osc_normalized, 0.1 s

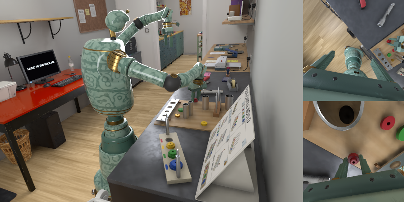R 538 -207 40, -5 16 -99, -96 -27 1, 33. L 474 111 368, 0 0 -100, 0 -100 0, 110. Base. Camera -3 -1360 569, 19 90 -38, 97 -24 -8

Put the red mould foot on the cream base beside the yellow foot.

[-0.001, -0.013, 0.122, 0.000, 0.000, 0.000, 1.00, 0.000, 0.000, 0.000, 0.000, 0.000, 0.000, -1.00, 0.000, 0.000, 0.000]
